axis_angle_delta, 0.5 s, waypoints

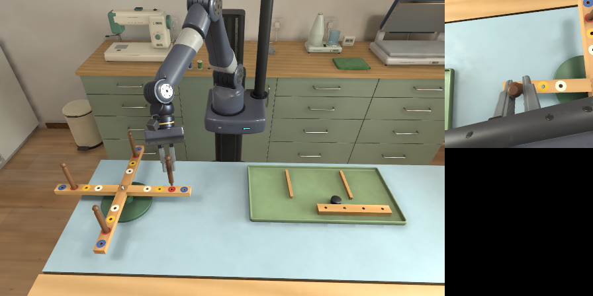R 611 -164 171, 50 11 -86, 23 -97 1, 15. Base. Camera 1226 27 766, -77 -4 -64, -4 100 -1

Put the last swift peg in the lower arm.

position: 0.0 -0.4 -0.5; rotation: -0.82 0.21 -0.53 0.2; gripper: 0.0
base: 0.0 0.0 0.0
